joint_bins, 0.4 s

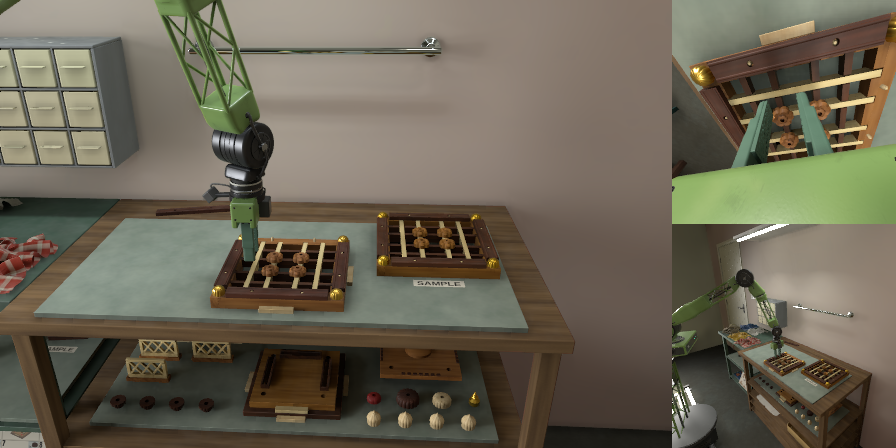R joints 6 58 102 0 21 -123, 866 -83 69, -1 0 -100, 88 47 -1, 32. Torso joints 816. Base. Camera 53 -747 625, 79 45 -42, 49 -87 -1

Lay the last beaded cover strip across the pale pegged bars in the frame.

108 134 104 129 146 139 80 128 128 128 128
